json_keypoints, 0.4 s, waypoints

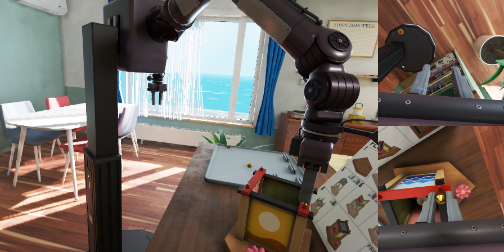R 53 -758 196, 0 0 -100, -96 -28 0, 17. L 298 235 217, 0 0 -100, 100 1 0, 36. Base. Camera -391 -898 422, 63 74 -25, 77 -63 7
{"right": {"points": [53.9, -758.1, 315.9, 71.1, -753.0, 195.8, 35.7, -763.3, 196.0]}, "left": {"points": [297.8, 235.5, 337.3, 326.4, 235.6, 217.4, 270.2, 235.2, 217.2]}, "base": [0.0, 0.0, 0.000]}

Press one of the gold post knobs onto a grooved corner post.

{"right": {"points": [53.9, -758.5, 307.9, 66.8, -754.2, 187.9, 40.0, -762.1, 188.0]}, "left": {"points": [298.5, 235.7, 338.0, 326.7, 235.0, 218.0, 270.4, 234.6, 218.0]}}
